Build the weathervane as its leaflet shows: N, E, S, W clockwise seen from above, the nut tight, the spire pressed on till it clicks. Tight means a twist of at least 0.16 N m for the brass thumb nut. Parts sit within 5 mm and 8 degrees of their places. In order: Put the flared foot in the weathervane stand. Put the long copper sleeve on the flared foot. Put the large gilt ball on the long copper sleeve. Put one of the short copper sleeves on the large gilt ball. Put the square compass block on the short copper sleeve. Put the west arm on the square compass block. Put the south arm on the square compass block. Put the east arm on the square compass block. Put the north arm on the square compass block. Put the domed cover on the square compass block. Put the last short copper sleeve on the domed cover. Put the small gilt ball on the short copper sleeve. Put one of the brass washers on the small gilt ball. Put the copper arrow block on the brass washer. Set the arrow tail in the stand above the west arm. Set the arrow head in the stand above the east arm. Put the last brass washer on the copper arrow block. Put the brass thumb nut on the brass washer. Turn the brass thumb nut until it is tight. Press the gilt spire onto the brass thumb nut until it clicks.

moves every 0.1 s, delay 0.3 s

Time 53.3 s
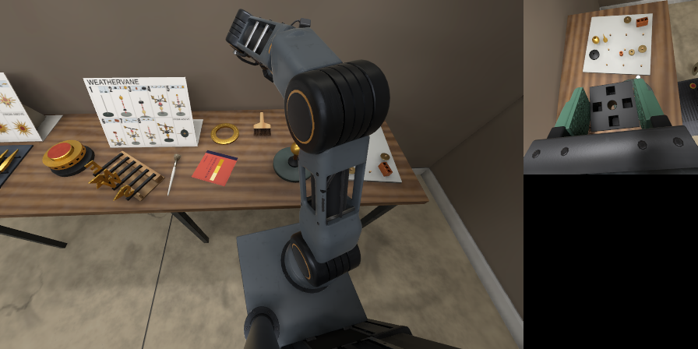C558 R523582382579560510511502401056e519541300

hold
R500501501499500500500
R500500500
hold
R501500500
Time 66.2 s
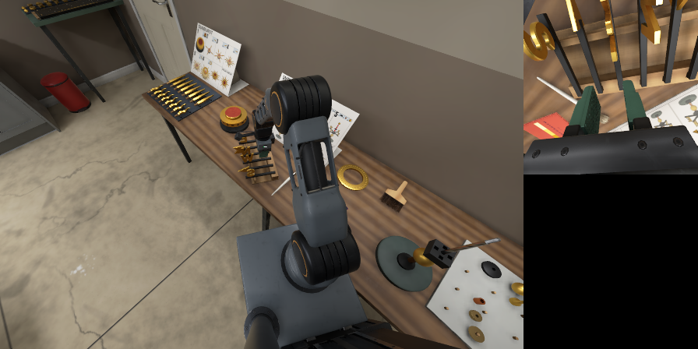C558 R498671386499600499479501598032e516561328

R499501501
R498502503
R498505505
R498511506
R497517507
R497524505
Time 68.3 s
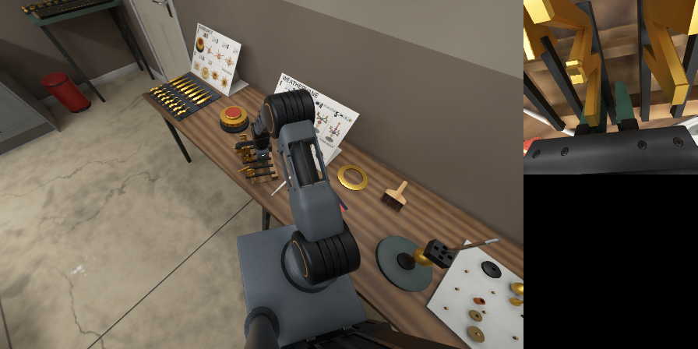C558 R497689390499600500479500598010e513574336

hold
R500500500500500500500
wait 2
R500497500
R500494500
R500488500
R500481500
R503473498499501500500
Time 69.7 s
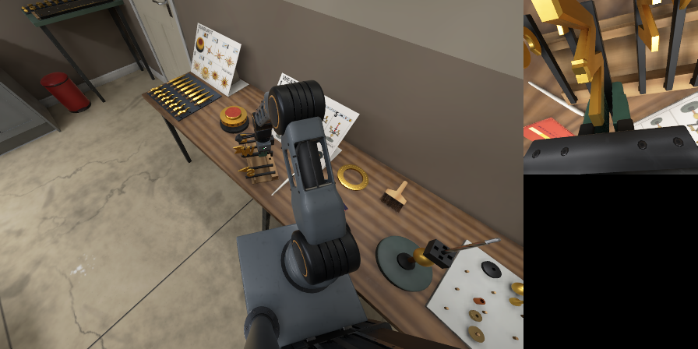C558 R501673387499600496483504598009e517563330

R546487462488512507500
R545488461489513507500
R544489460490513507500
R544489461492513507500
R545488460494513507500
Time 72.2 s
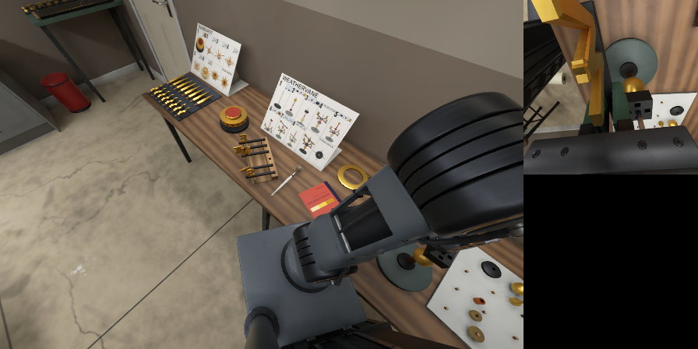C558 R610637284499600501570500572009e544535273

hold
R503501501
R505502502
R509503504
R512505506
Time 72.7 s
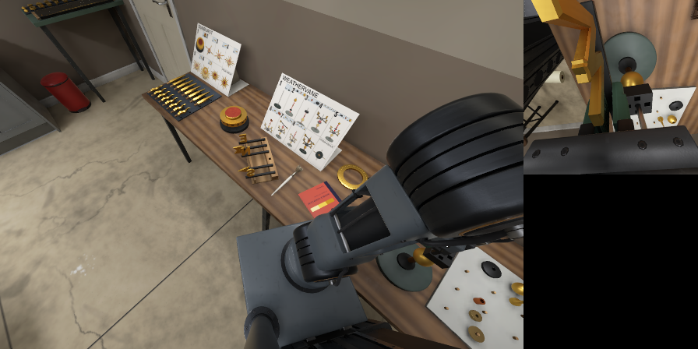C558 R611637284500600501570499572009e544535273

R515506507
R515507507
R512506505
R509506503
R505506502
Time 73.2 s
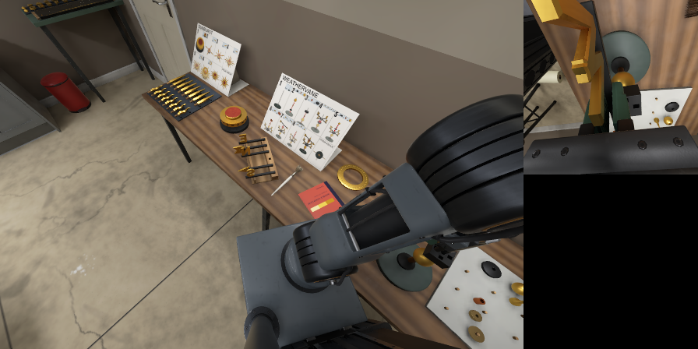C558 R618640287500600501570499572009e552537274

R502506501
R501505501
R500504500
R500504500
R500505500
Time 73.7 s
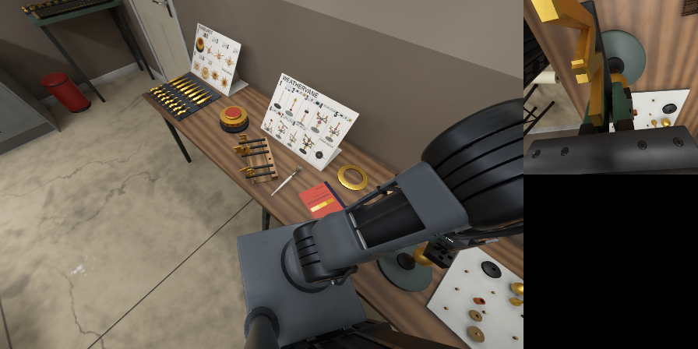C558 R620643288500600501570499572009e556538275

hold
hold
hold
hold
R501503500
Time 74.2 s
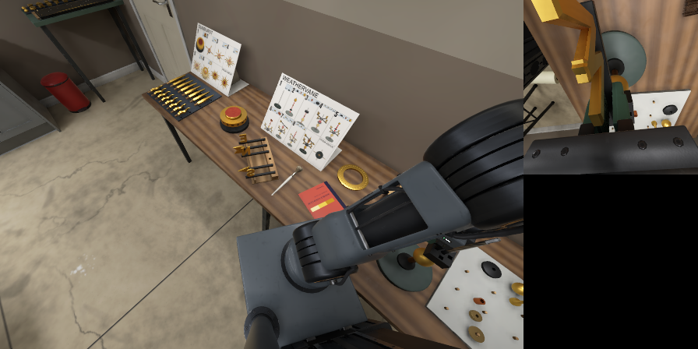C558 R620645288500600501570499572009e557538275

R501508500
R501510500
R500509500
hold
hold
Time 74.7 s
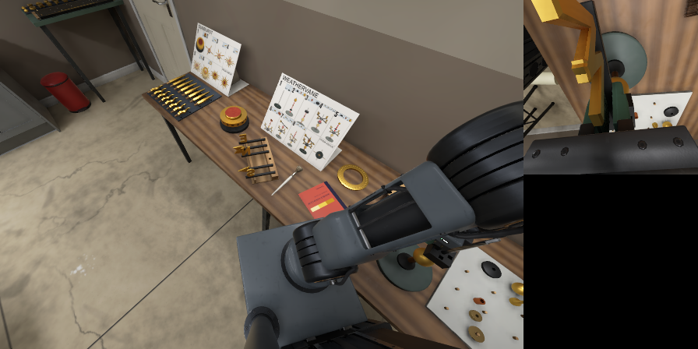C558 R620648288500600501570499572009e559539276

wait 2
R501502499500500501517
hold
R500502500500500500500
hold
R500501500
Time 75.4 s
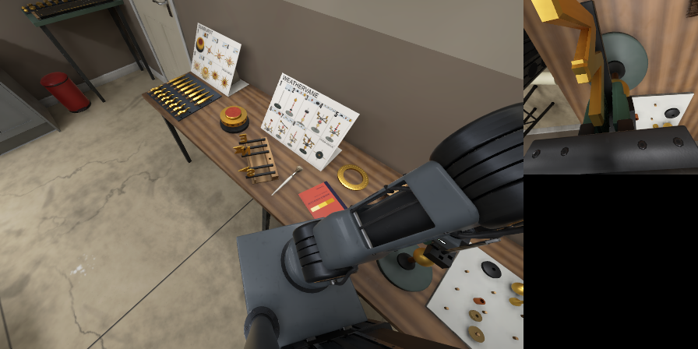C558 R621649288500600501570500572009e560539276

hold
hold
hold
R500495500
R499489501
R496480504
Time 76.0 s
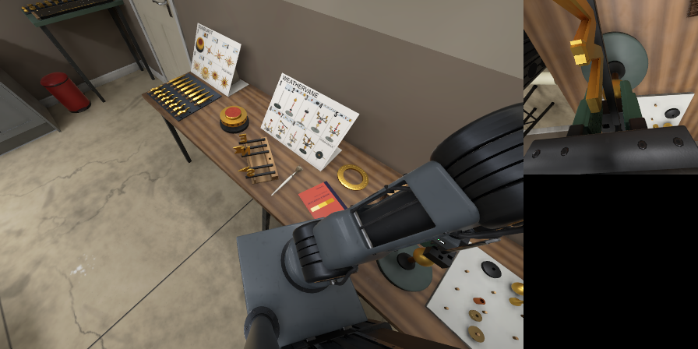C558 R620649288500600501570500572026e560539276

R493472508500500501506
R486467515499498502500
R478466523499496503500
R468474532498494504500
R460484537497491506500
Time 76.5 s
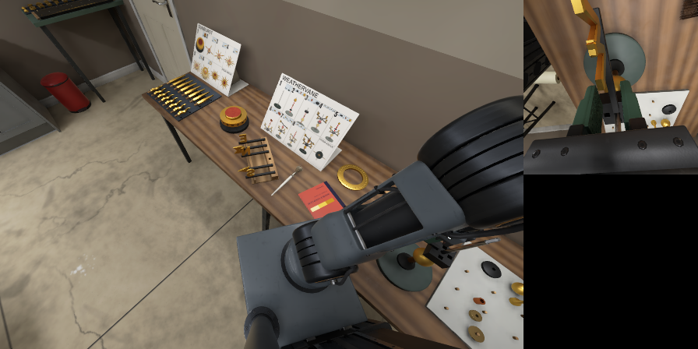C558 R618639291499600501570500572026e550536275

R455496540497489508500
R452506540496489509500
R450515538496489509500
R450521535496488509500
R450525534496488508500
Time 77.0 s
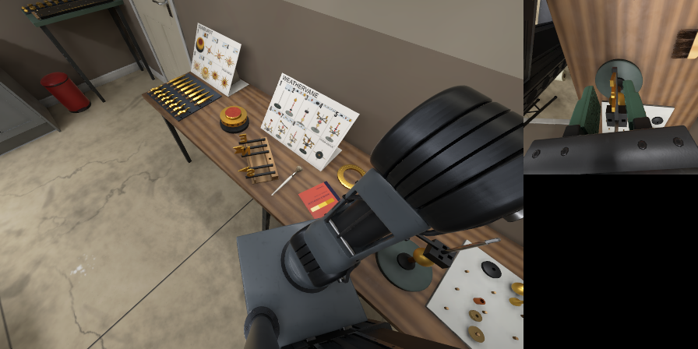C558 R597629310489599494557511582032e540535276

R450528533496488507500
R450528533497488505500
R451527533499488503500
R451527533501487502500
R451528532502487501500
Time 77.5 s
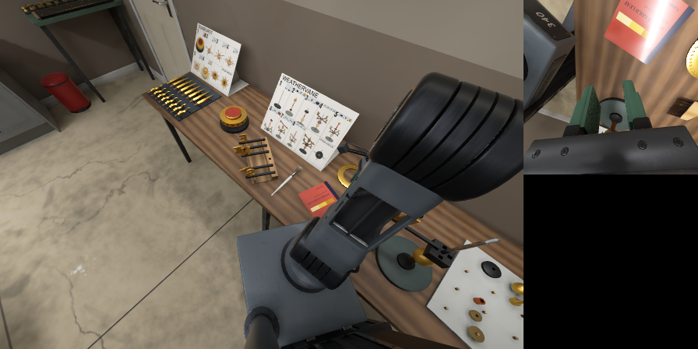C558 R569641329479596481534525591032e543537288

R450528532503488499500
R450527532504488497500
R450527532506487496500
R449527532507487496500
R449527531509487496500
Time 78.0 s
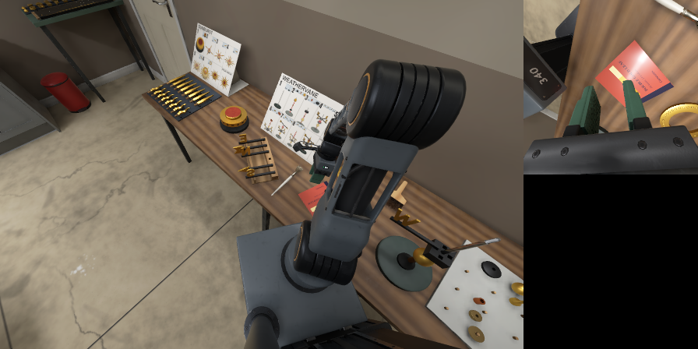C558 R542656347484596478512524596032e538543306

R449526530510488496500
R452523527510489497500
R459520522510490498500
R470514516508492499500
R481509510505495500500
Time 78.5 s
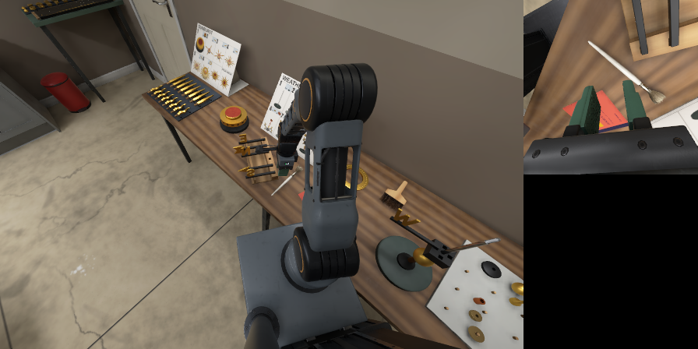C558 R513671363497599490490510599032e523552320

R491505504
hold
hold
hold
R500504501501500500500
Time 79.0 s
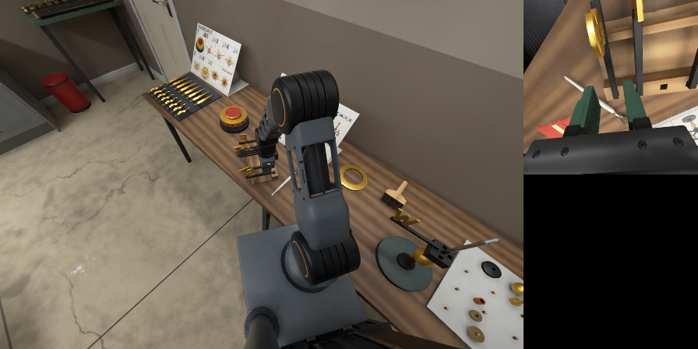C558 R501676369499600499480501598032e517556323

R500509501
R500515501
R501520501
R501521500
R500519500
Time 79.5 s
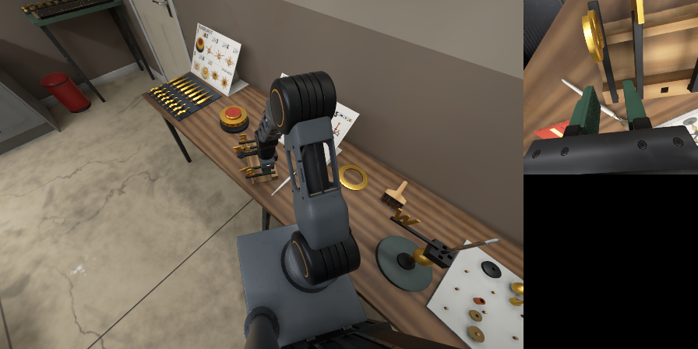C558 R502680369499600500480500598032e516558325

R500513500
R500506500
R500502500
hold
R500500500
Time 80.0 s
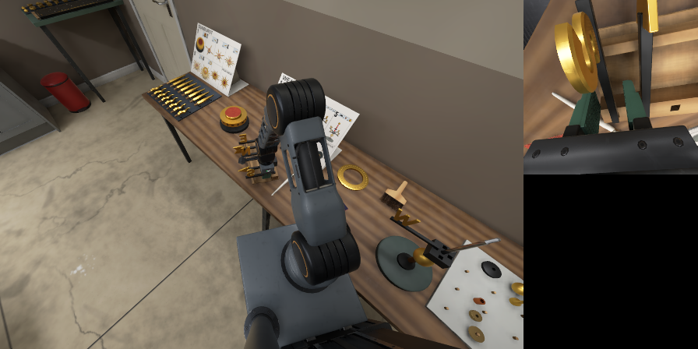C558 R502689369499600500480500598032e515564329

R500500500500499500468
hold
R500500500500500500500
hold
hold
hold
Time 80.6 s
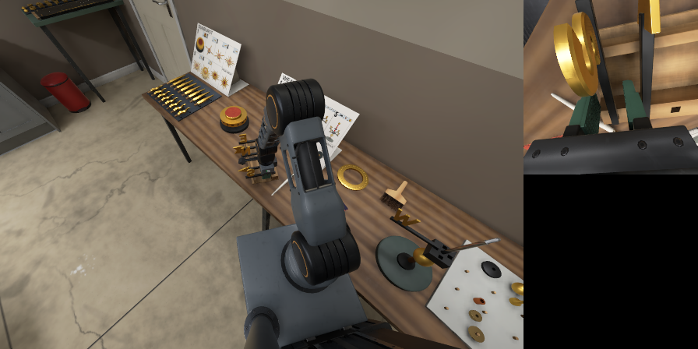C558 R502689369499600500479500598032e515564330

hold
hold
hold
hold
R500497500
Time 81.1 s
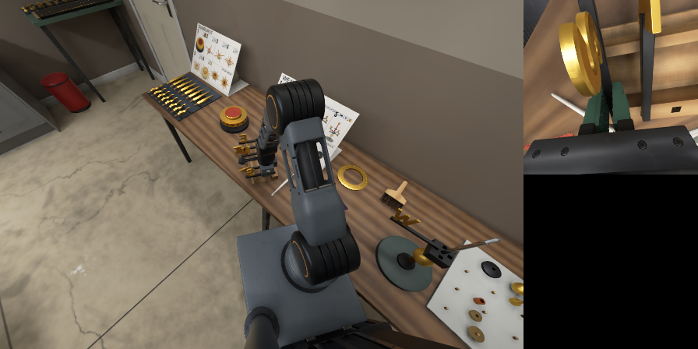C558 R502689369499600500479500598009e515564330

R500493500
R500487500
R501480500
R505471497499500500500
R511465493497501500500
R521465485494502502500
R532469476490502503500
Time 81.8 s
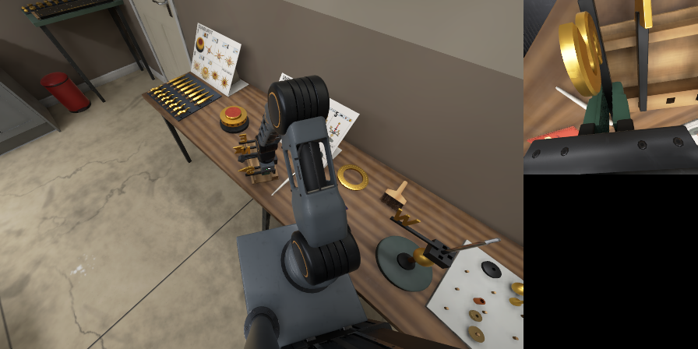C558 R502681369499600500479500598009e517558324

R541475469488502505500
R547481463488502507500
R548483460489502509500
R547483459491501510500
R546483458493498511500
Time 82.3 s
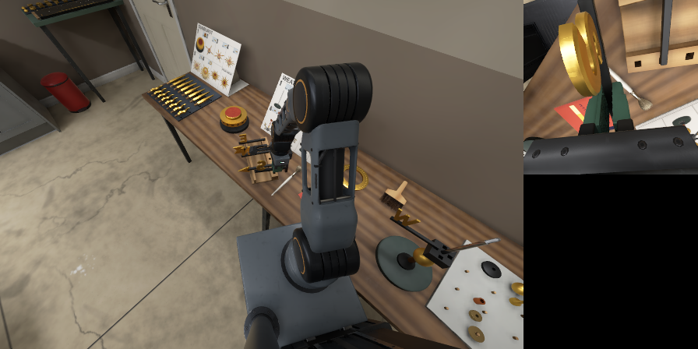C558 R519664357492599485482513597009e530546312

R545483458496497511500
R545483457498496509500
R544483456500494508500
R544484455502492506500
R543485456504491504500
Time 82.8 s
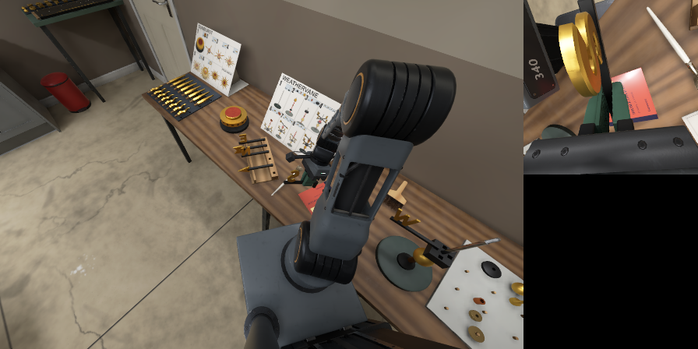C558 R545655335473593474477520595009e543539297

R543485455505490502500
R544485454505490500500
R543486454506490498500
R544488454506490496500
R544489454506491495500
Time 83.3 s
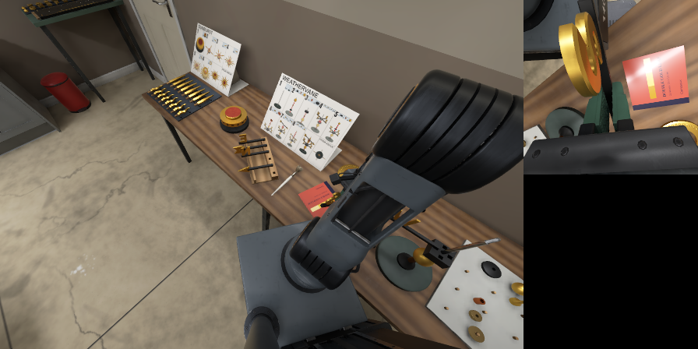C558 R569645310468592477461509592009e544536281

R545490454506491494500
R546491453506492492500
R547493454507492492500
R549496457507492492500
R550499460507491491500
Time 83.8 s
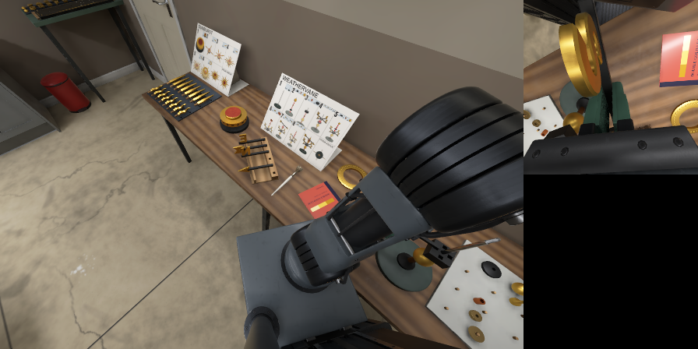C558 R594639285479597486446501584009e542535273

R548502467506490491500
R542503475505491493500
R532504485504492495500
R522504493502494496500
R511502498
